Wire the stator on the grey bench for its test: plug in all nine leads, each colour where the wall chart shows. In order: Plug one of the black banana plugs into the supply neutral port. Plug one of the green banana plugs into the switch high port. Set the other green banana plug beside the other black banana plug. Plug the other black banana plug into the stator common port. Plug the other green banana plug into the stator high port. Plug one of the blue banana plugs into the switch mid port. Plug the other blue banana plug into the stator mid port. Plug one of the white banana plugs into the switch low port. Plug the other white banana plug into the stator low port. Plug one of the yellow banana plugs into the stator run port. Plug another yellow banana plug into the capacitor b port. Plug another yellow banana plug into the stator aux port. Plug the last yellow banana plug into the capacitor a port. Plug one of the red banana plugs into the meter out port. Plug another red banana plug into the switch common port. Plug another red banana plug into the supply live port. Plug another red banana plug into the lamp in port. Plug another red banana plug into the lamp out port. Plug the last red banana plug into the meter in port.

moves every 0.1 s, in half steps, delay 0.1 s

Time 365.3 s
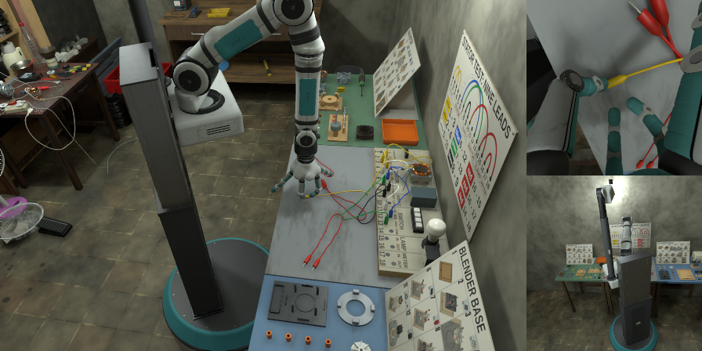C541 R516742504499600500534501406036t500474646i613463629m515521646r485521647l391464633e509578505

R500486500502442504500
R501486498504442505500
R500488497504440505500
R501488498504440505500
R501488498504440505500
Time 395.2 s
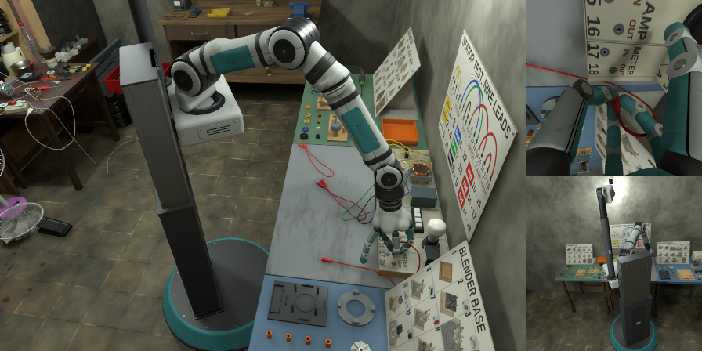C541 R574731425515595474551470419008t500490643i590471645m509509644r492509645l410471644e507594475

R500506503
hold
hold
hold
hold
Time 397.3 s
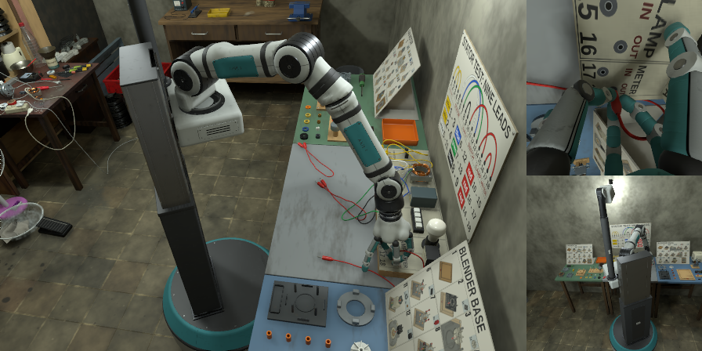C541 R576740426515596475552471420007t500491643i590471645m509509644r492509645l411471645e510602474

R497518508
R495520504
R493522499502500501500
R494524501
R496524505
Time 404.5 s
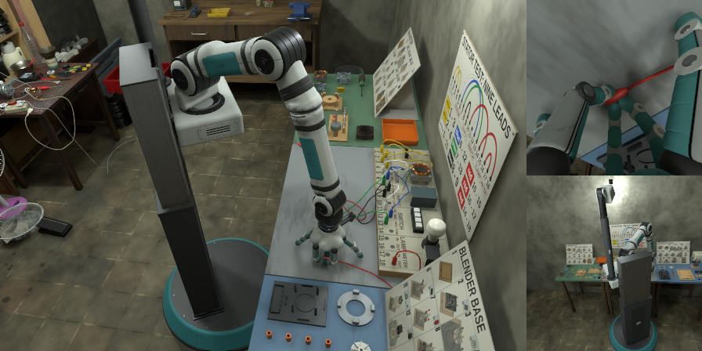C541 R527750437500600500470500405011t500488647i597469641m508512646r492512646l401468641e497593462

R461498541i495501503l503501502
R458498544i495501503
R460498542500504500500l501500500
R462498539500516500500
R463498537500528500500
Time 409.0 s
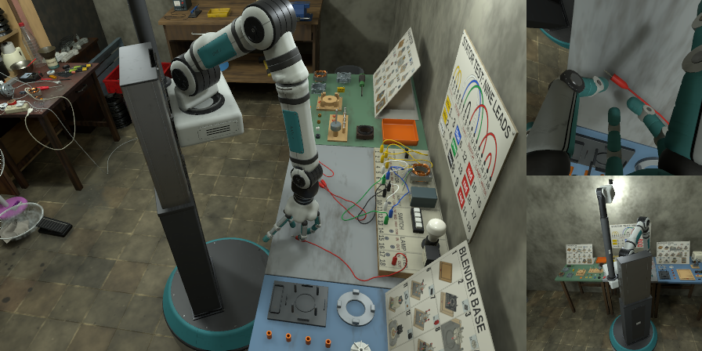C541 R508739456491599507571511431036t500474646i612463629m515521646r485521647l387464629e493578469

R498506499503474500500
R499504502502486501500
R499500502500496500500
hold
hold
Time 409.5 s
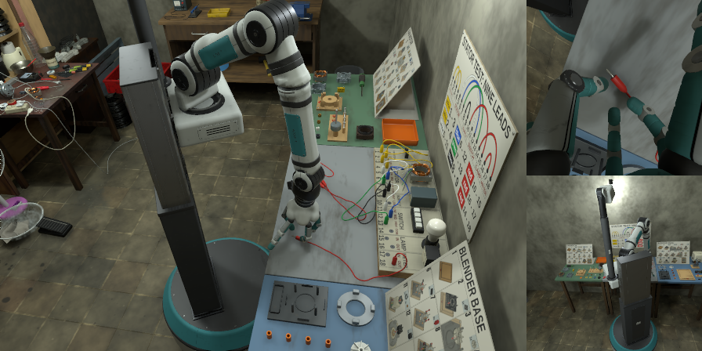C541 R508740456490599507582513444036t500474646i612463629m515521646r485521647l387464629e494580469

R501516506500494500500
R504534511500490500500
R504536508500492500500
R500530503
R500524500
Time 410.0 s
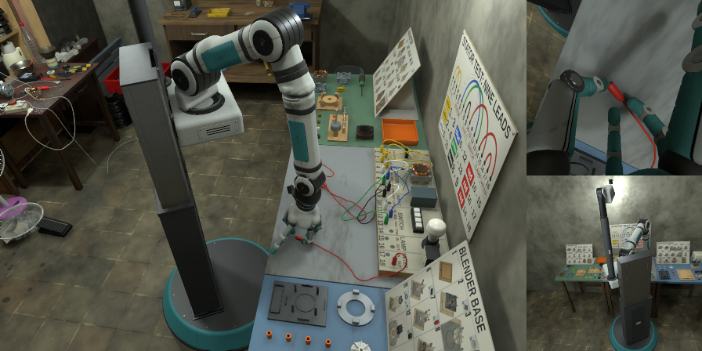C541 R508747457489599507585513449036t500474646i612463629m515521646r485521647l387464629e497584468

R503516500t500501500m499499500r501498500
R501510498t500505500m497496500r503496500
hold
R496506502t500499500r503498501
R495506504t500501499m500501500r501501500l501500501
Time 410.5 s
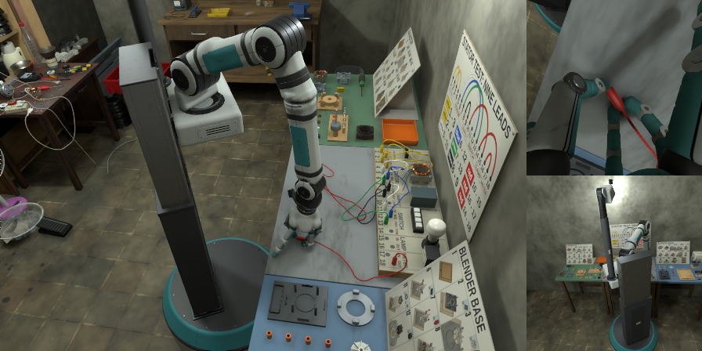C541 R509749457489599507585513449028t500477647i612463629m513518646r487517646l387464629e498588467

Rt500503498i496501504m500500499r501500499l504501503
R494504505i495502505m499500500l505501505
R494504505t500504499i494502505l505502505
R494502505i497501503l506502505
Rm500499500r500499500l504501503
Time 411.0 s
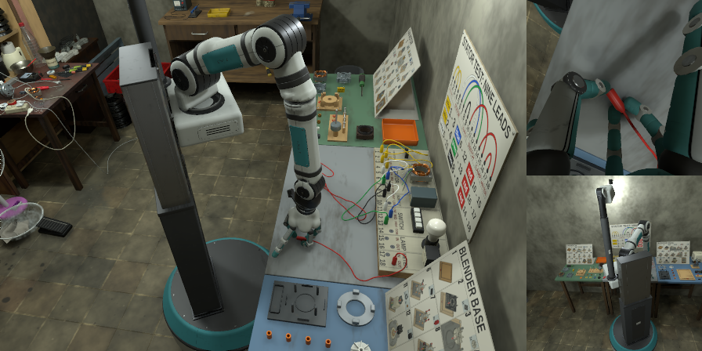C541 R509750457489599507585512449026t500479645i607465634m512518645r488517645l391465633e498588467

R492504504i497501502l501500501
R495502504507500511500i498501502
R499500502514500524500
R501500498516500528500i498501501r501500500
R501500498516500528500i500500499
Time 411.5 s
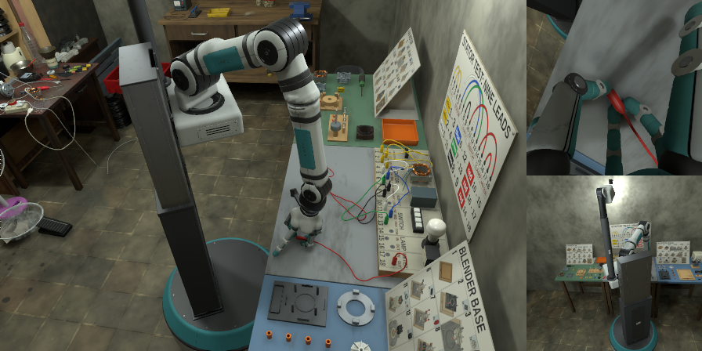C541 R508749457479597513583525450024t500480645i606466636m512517645r488516645l394465635e499590467

R500500500518500529500i501499499m500501501
R500500500516500528500i498500501r500501501
R499500502509500517500
Ri497501502
Ri498501501
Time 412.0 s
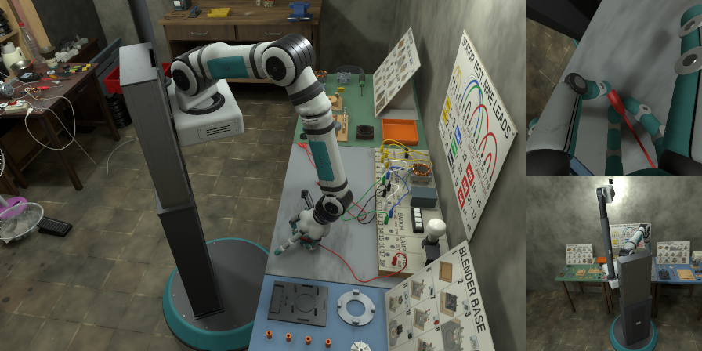C541 R509749457460589524576546454023t500480645i602467637m512516645r488515645l393465635e503599466

hold
R496500502502500504500
R499500502509500515500i501500500
R501500498516500525500i503499499m500502501l499500499
R504500498519500530500t500500501i503499498
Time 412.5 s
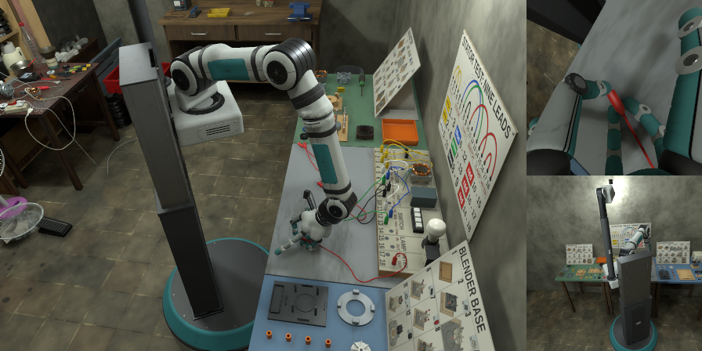C541 R509748457454585528572553456024t500480645i602467638m512516645r488515645l393465635e503601465

R504502498520500533500t500499501i503499498m501502501l498499498
R503502500520500533500i505498496
R501502498517500531500l496499496
R497502500511500519500i506498495l495499496
R495502504504500508500t500499500i507498494m501504502r498505502l492498492
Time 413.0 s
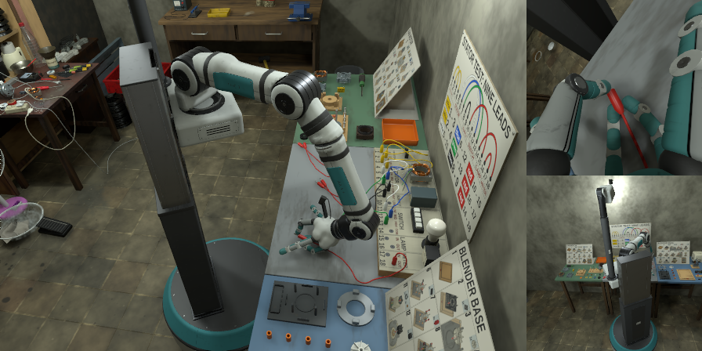C541 R511748456434564540554577467022t500479646i607465634m512514644r489513645l394466636e507621464

Ri504499497
Ri504499496m501506503r498507503l496499496
Rm502507503l496499496
Rm502507503r497508502
Rm502508503r497508502l496498496
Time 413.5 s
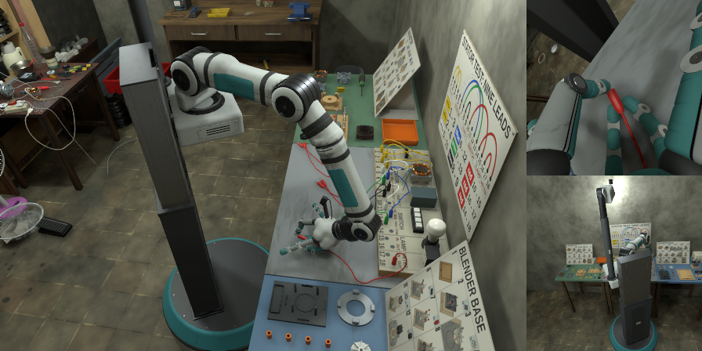C541 R511747456433563540554578467024t500478646i612464629m512515645r488515646l391465633e507623464

hold
Rm502508503r497509503
Rm503508503l496499496
R493506502t500502500m500502501r500503502l497499497
Rt500504501m498498501r502499502
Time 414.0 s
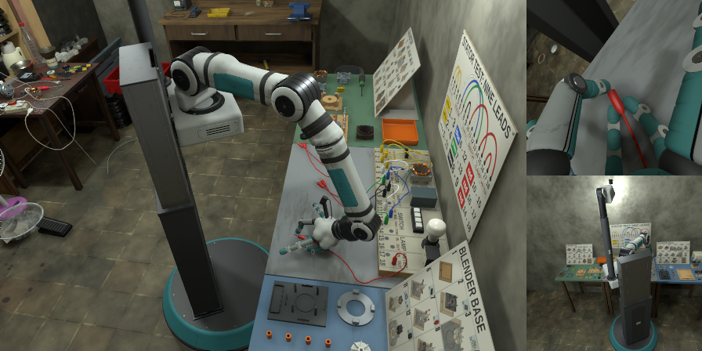C541 R511747456433563541554578467025t500478646i613463629m512516646r488516646l390464632e507623464

Rt500504500r502499501
Rt500505500m497498501r503498501
Rt500503498i499500501m498500499r502500499l498499498
Rt500509494i495501504m494495495r506495495l501500500
R495500504t500515490i494502505m491490491r509491491l504501503
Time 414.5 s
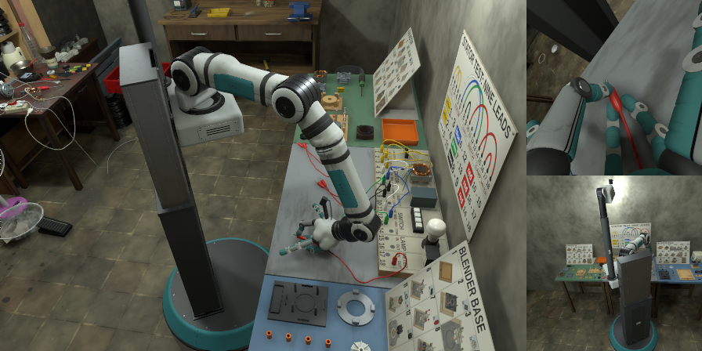C541 R510748456433562540553578467015t500484646i613463629m511511646r489511646l389464631e507623464

R495500504502500501500t500515490i494502505m490490491r510490491l506502505
Ri494502505m491490492l505502504
Ri494502505r508491493l503501502
Rt500512493i494502504l502501501
Ri494502504
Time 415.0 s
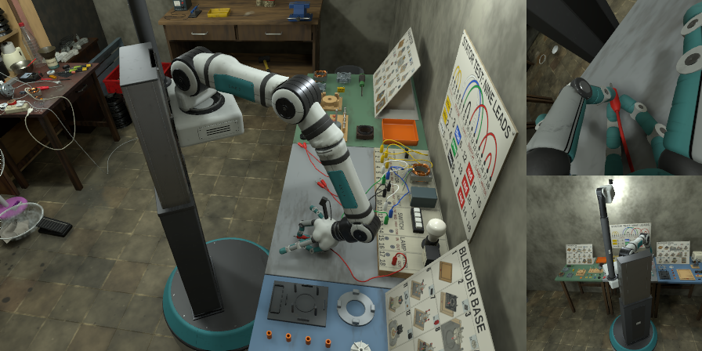C541 R510748456433562541553579468008t500489642i604466636m509509644r491509643l401468640e507624464

Ri494502504r509491493l498500499
Ri493502504l497499498
R499492502t500515490i493502504m489488490r511488491
R502474504t500516489i493502504m488487489r511487490
R506454505498498499500i494502503
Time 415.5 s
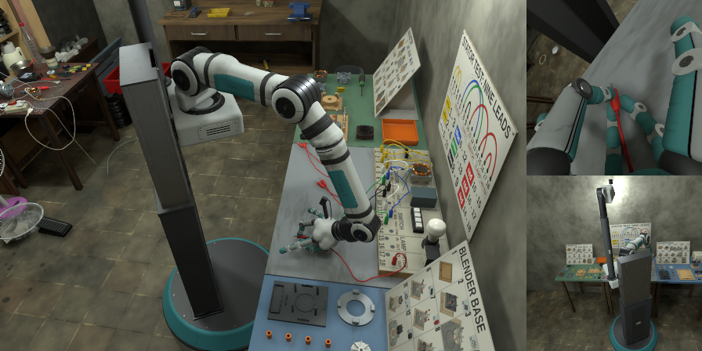C541 R510747456433562541553579468008t500489643i594469642m509509644r492509643l401468641e507624464

R508438506498496496500l501500500
R509428507500494490500
R509426507508492481500m488487489r512487489l502501501
R511424506513488470500t500517488l504501502
R518414506516484457500l505502503
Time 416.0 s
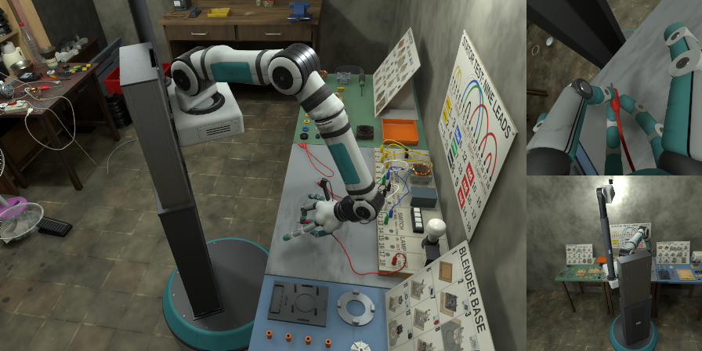C541 R513730458438568539563573473008t500489643i590471645m509509644r492509643l402468641e506605467

R525402510515480448500
R535396510510472445500l504501502
R547396511506462444500
R557400511503460444500
R564406512500462444500l502501501
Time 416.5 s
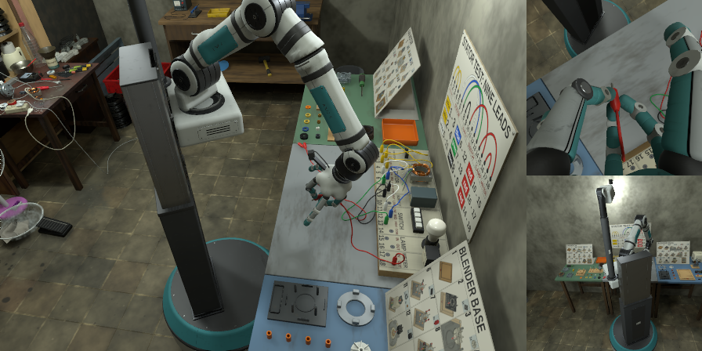C541 R525704460468589533594533502008t500489643i590471645m509509644r492509643l408470644e493573476

R570410511497460445500
R575414511495460445500
R578418510493460447500
R575424511488460450500
R569438508484464459500
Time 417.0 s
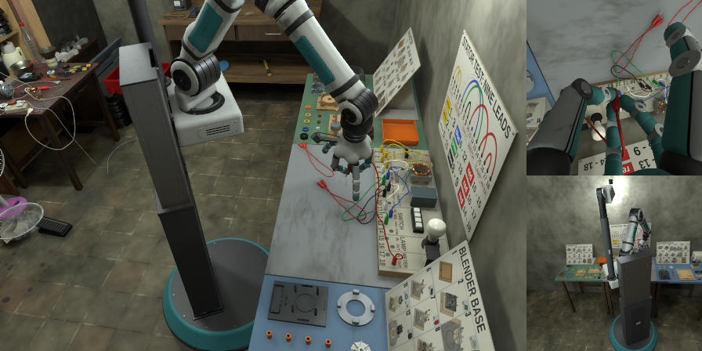C541 R546681462506597523591485538008t500489643i590471645m509509644r492509643l410471645e479554489

R567454509483470469500
R572464508493480477500
R585470508501492483500
R605486508
R618508508
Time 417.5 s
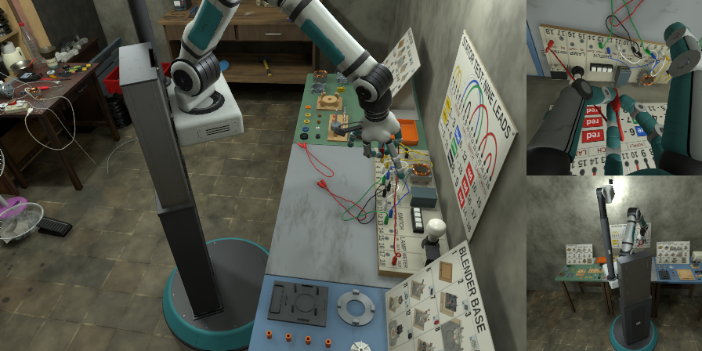C541 R569670464525595518577470557008t500489643i590471645m509509644r492509643l410471645e478552493

R613542507
R592572503
R549600495
R509618489
R479624484
